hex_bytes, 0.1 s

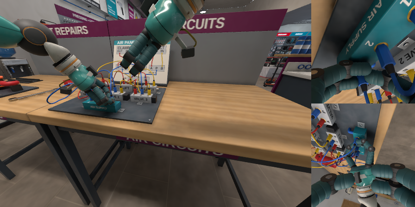R -60 26 277, -66 67 34, -16 31 -94, 20, tips 0 -19 129, 12 18 131, -12 17 131. L -169 161 364, 45 82 35, -32 -23 92, 0, tips 0 10 130, 12 2 128, -12 -13 132. Base. Head 0 26. Camera 1058, 0 43 90, 100 0 0

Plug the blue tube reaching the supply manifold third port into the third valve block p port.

800800800800800800D798008008008008008008008008007EB7FA7FF800800800F788008127FE8007E38008007EB801800800800800800
